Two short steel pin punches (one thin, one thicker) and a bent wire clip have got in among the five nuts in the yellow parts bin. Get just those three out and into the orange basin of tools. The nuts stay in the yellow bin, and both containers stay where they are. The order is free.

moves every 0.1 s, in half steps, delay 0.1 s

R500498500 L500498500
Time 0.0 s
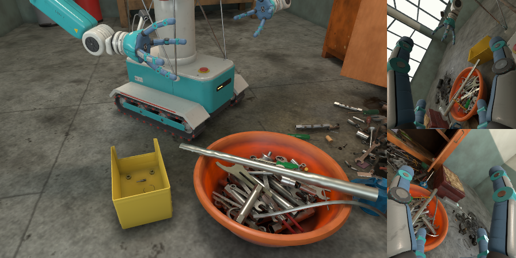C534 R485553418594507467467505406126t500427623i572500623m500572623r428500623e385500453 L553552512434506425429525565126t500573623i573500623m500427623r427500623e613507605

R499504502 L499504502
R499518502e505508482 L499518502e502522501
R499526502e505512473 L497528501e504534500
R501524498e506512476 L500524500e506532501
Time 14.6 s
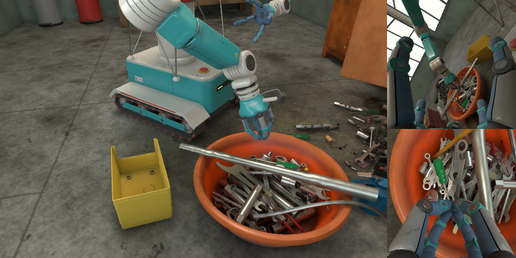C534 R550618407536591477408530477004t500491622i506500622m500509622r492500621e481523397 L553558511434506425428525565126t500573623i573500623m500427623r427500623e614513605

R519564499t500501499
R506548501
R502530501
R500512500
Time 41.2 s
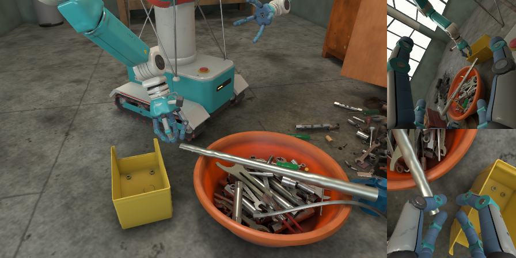C534 R480613407527591469404529502024t500481623i519500623m500519623r481500623e435507394 L553557511434506425428525565126t500573623i573500623m500427623r427500623e614513605

R396516503500512500500
R402528504502510501500
R410546501502510501500
R427558501500508500500
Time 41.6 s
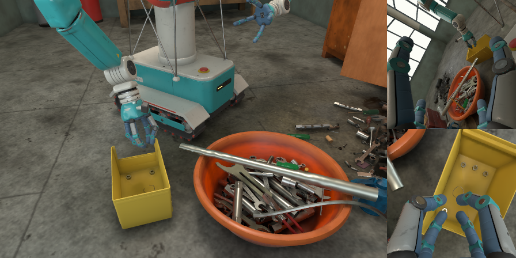C534 R458618408524591468405529510024t500481623i519500623m500519623r481500623e426505398 L553557511434506425428525565126t500573623i573500623m500427623r427500623e614513605

R451564503500506500500
R474560502
R488546501499502502500
R496530500
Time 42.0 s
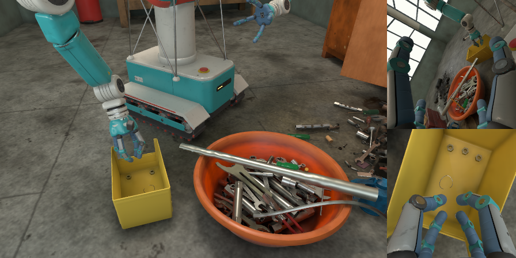C534 R449633408523591466405529514024t500481623i519500623m500519623r481500623e423516405 L553557511434506425428525565126t500573623i573500623m500427623r427500623e614513605

R500512500
R500502500
hold
hold
hold
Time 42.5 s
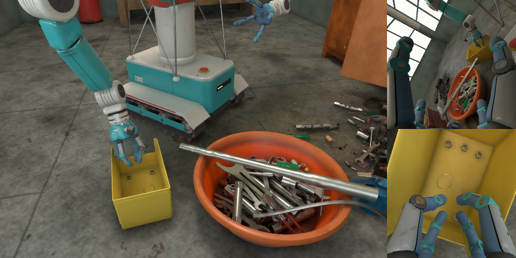C534 R449635408523591466405529514024t500481623i519500623m500519623r481500623e423518405 L553557511434506425428525565126t500573623i573500623m500427623r427500623e614512605

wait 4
R501498498t500502500m500499500r501500500
R508504489t500503499i498500499m500498499r502500499
R515514476t500508496i490500495m500490495r511500495
R523524467501502498500t500502499i497500499m500498499r503500499
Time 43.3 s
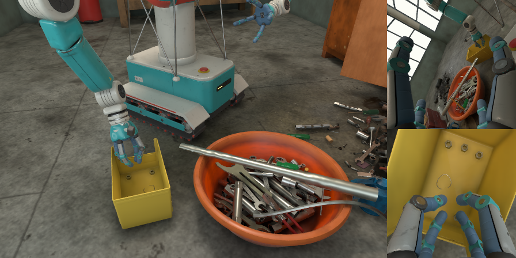C534 R449635407523591466405529514022t500483623i518500623m500518623r482500623e423518405 L553557511434506425428525565126t500573623i573500623m500427623r427500623e614513605

R524534463t500507497i490500496m500490496r510500496
R523542467500502500500t500511495i485500492m500485492r515500492
R516548479t500514492i481500488m500480488r519500488
R508548489t500495502i505500503m500505503r495500503
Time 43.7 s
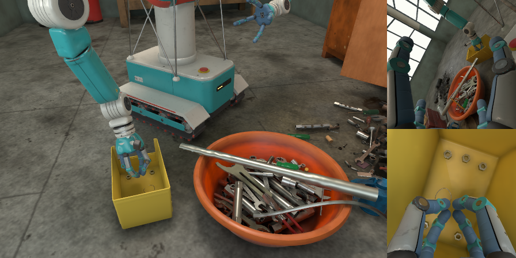C534 R454643400523591466405529515005t500491620i508500619m500509619r492500619e428524406 L553558511434506425428525565126t500573623i573500623m500427623r427500623e614513605

R502542496t500495503i505500504m500505504r495500504
R500536500t500493504i508500505m500507505r492500505
R499528502t500500501i501500501m500501501r499500501
R499520502t500498501i504500502m500503502r496500502
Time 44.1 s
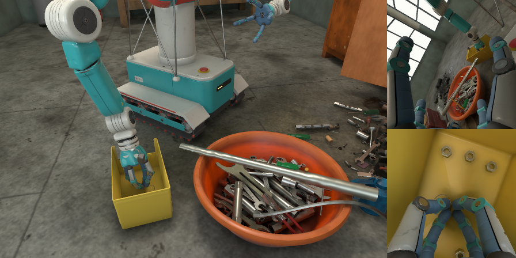C534 R455653398523591466405529515012t500487622i512500622m500512622r488500622e431534412 L553557511434506425428525565126t500573623i573500623m500427623r427500623e614513605

R497512501
R497506501t500498501
hold
hold
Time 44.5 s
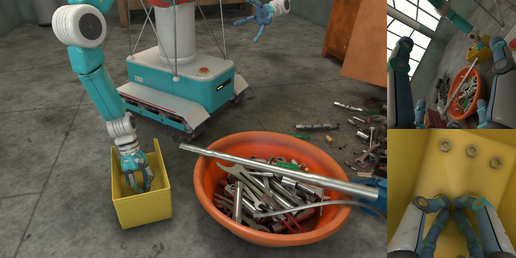C534 R455656398523591466405529515015t500485623i515500623m500514623r486500623e432535414 L553557511434506425428525565126t500573623i573500623m500427623r427500623e614512605

R500500500t500504500i496500500m500496500r504500500
R501502498t500505500m500495500
Rt500505500i495500500r504500500
R503500499t500505500i495500500m500496501r504500501
R502500501t500505500i495500500m500496501r504500501
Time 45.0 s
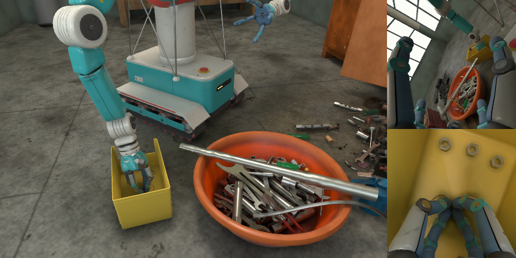C534 R455656398523591466405529515006t500490623i511500623m500509623r490500622e432536414 L553558511434506425428525565126t500573623i573500623m500427623r427500623e614513605

R500502500t500505500i495500500m500496501r504500501
Rt500506500i494500500m500495500r505500500
Rt500503498i496500498m500497498r503500498
Rt500505497i492500496m500494497r506500497
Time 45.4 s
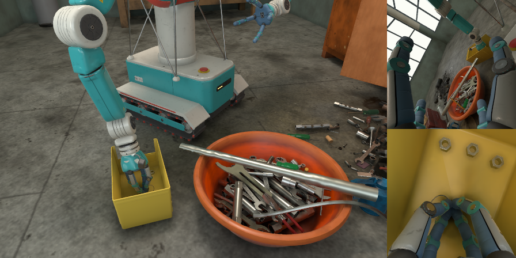C534 R455656398523591466405529515000t500492625i509500625m500506624r494500624e432536414 L553557512434506425428525565126t500573623i573500623m500427623r427500623e614513605

Rt500505496m500495496r505500496
Ri493500496r505500497
hold
R502502501m500496497r504500497
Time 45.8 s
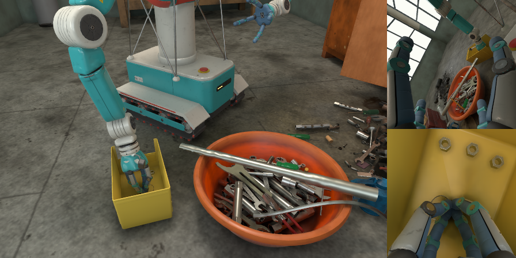C534 R455656398523591466405529515000t500493624i508500624m500506623r494500623e432536414 L553558511434506425428525565126t500573623i573500623m500427623r427500623e614513605

hold
Rm500499499r501500499
Rm500491493r510500492
hold
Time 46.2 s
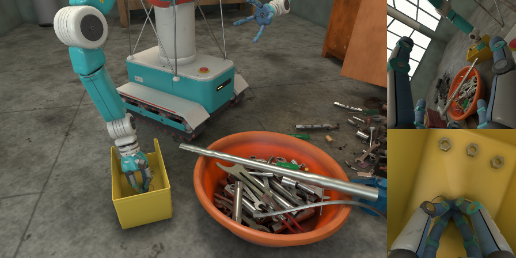C534 R455657398523591466405529515000t500493624i508500624m500506622r493500622e432536415 L553557511434506425428525565126t500573623i573500623m500427623r427500623e614513605

Rm500490492r511500492
Rm500484488r517500488
Rm500483488
hold
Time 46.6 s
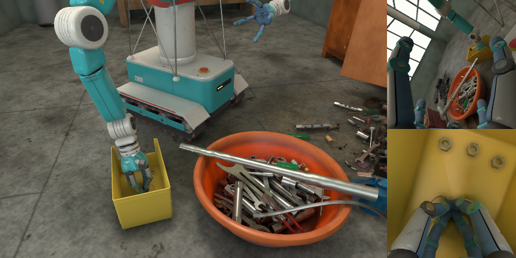C534 R455657398523591466405529515000t500493623i508500624m500506621r493500621e432536415 L553557511434506425428525565126t500573623i573500623m500427623r427500623e614513605

hold
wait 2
R500484500
R500464500
R499440497
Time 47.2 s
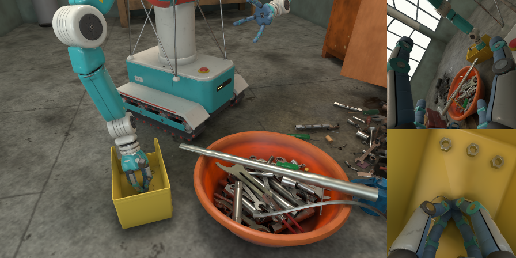C534 R455654398523591466405529515000t500493623i508500624m500506621r493500621e431533412 L553557511434506425428525565126t500573623i573500623m500427623r427500623e614513605

R501424498e488434450
R504406497
R507394499
R520390502500498500500
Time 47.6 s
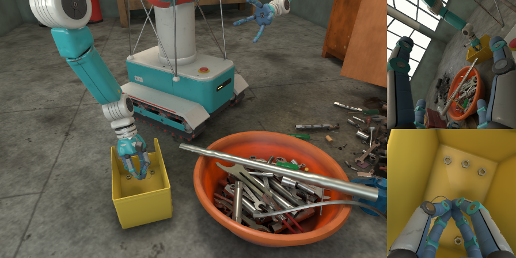C534 R455638398522591466405529515000t500493623i508500624m500506621r493500621e429522404 L553558511434506425428525565126t500573623i573500623m500427623r427500623e614513605

R535394503501496498500
R556406505501492498500
R576420507500490500500
R594444508498488499500
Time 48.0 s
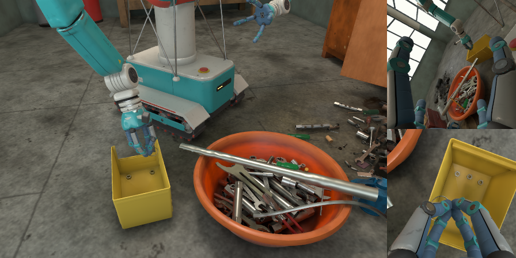C534 R467615399524591467405529511000t500493623i508500624m500506621r493500621e430502395 L553557511434506425428525565126t500573623i573500623m500427623r427500623e614513605

R604462509499486497500
R609480509499486497500
R612490508498486499500
R612496511500486500500
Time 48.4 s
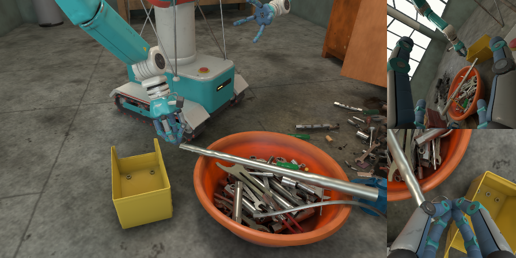C534 R487610401528591469405530502000t500493623i508500624m500506621r493500621e436502392 L553558511434506425428525565126t500573623i573500623m500427623r427500623e614513605

R613498509500486500500
R612498508499486497500
R611496510499486497500
R611496510498486499500
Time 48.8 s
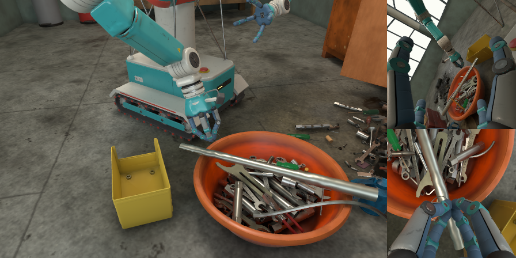C534 R511610403531591472405530492000t500493623i508500624m500506621r493500621e450509390 L553557511434506425428525565126t500573623i573500623m500427623r427500623e614513605

R612500508498486499500
R609508509498486499500
R606518510499486497500
R598536508501488498500
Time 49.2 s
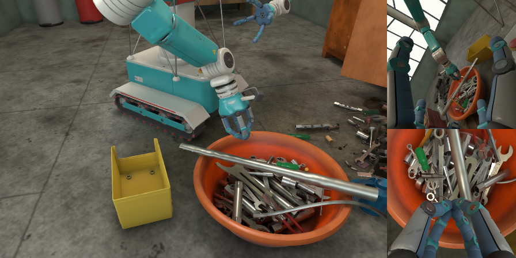C534 R535612405535590474407530481000t500493623i508500624m500506621r493500621e466515391 L553557511434506425428525565126t500573623i573500623m500427623r427500623e614513605

R585552507500490500500
R561562506498492499500
R534562505498494499500
R515548501
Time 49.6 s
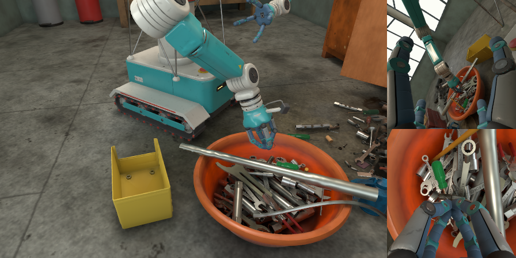C534 R551624406537590476408531475000t500493623i508500624m500506621r493500621e482524398 L553558511434506425428525565126t500573623i573500623m500427623r427500623e614513605

R506532501
R500514500
hold
hold
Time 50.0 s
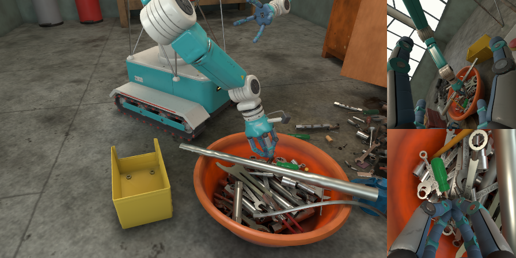C534 R552630406537590476408531474000t500493623i508500624m500506621r493500621e485529403 L553557511434506425428525565126t500573623i573500623m500427623r427500623e614513605

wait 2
R500500500
R500504500
R500506500
R498506499
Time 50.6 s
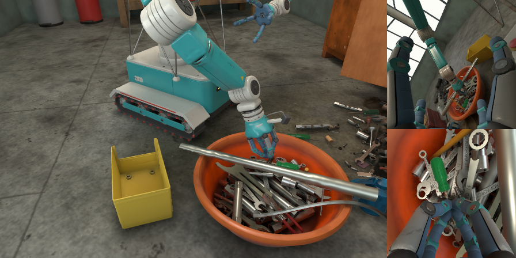C534 R552631406537590476408531474000t500493623i508500624m500506621r493500621e486530403 L553558511434506425428525565126t500573623i573500623m500427623r427500623e614513605

R497506501
R499506502
R500506500
R500506500
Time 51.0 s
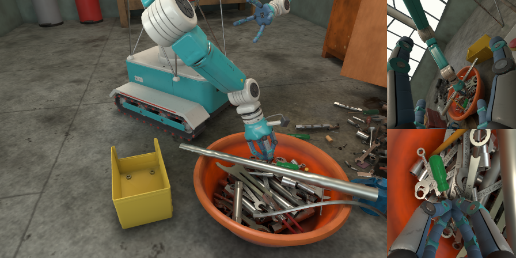C534 R552633406537590476408531474000t500493623i508500624m500506621r493500621e486531404 L553558511434506425428525565126t500573623i573500623m500427623r427500623e614513605

R500506500
R500496500
R497496501
hold
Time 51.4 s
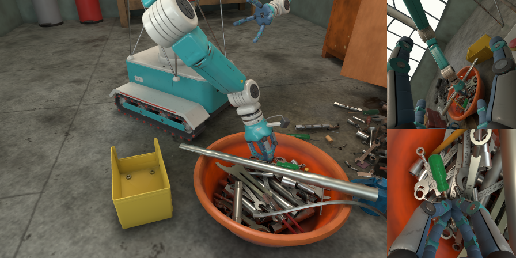C534 R552633406537590476408531474000t500493623i508500624m500506621r493500621e486531405 L553558511434506425428525565126t500573623i573500623m500427623r427500623e614513605

hold
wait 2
Rm500484489r516500489
Rt500502499i497500498m500492495r508500495
R500496500t500499500i501500500m500501500r499500500
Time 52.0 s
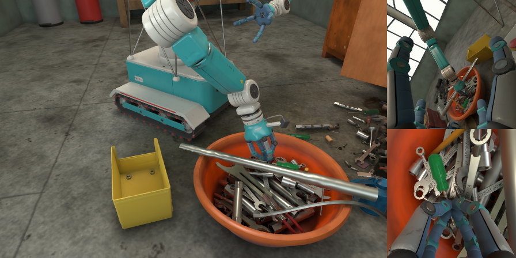C534 R552633406537590476408531474000t500493623i508500624m500506621r493500621e486531405 L553557511434506425428525565126t500573623i573500623m500427623r427500623e614513605

Rt500498500i502500500m500503500r497500500
Rt500497500i503500500m500504500r496500500
Rt500491500i508500500m500510501r490500501
Rt500490499i509500499m500510501r490500501
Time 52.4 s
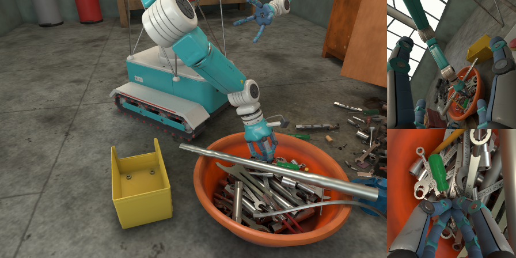C534 R552633406537590476408531474004t500491624i510500624m500508621r491500621e486531405 L553558511434506425428525565126t500573623i573500623m500427623r427500623e614513605

Rt500492500m500509502r492500502
hold
Rt500499500m500502501
hold
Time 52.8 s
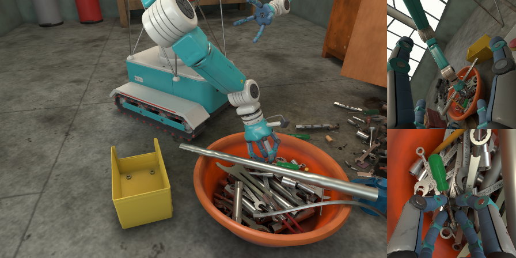C534 R552633406537590476408531474023t500482623i518500623m500518623r482500623e486531405 L553558511434506425428525565126t500573623i573500623m500427623r427500623e614513605

hold
hold
hold
hold
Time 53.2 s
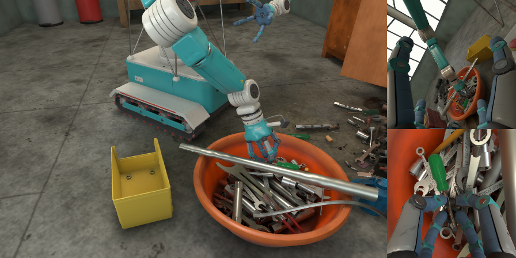C534 R552633406537590476408531474023t500482623i519500623m500518623r482500623e486531405 L553558511434506425428525565126t500573623i573500623m500427623r427500623e614513605

hold
hold
hold
R500482500t500498500i502500500m500502500r498500500
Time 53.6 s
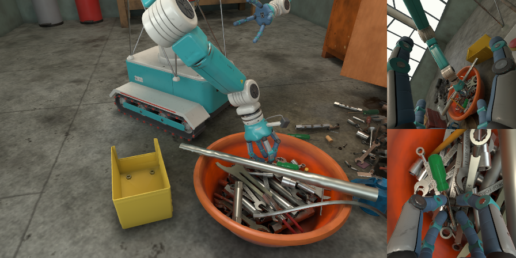C534 R552633406537590476408531474023t500482623i519500623m500518623r482500623e486531405 L553558511434506425428525565126t500573623i573500623m500427623r427500623e614513605

R500464500t500490500i510500500m500510500r490500500
R499440502t500485500i515500500m500516500r484500500
R495422504t500487500r486500500
R487410507
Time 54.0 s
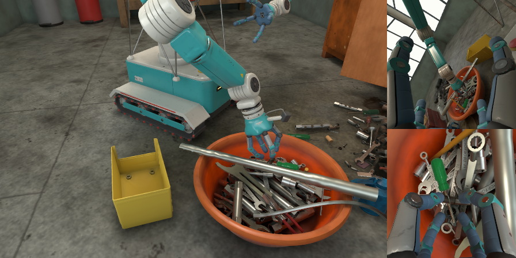C534 R552627406537590476408531474038t500474623i526500623m500525623r475500623e484527401 L553558511434506425428525565126t500573623i573500623m500427623r427500623e614513605

R480406512
R469412520
R464420524
R463436523
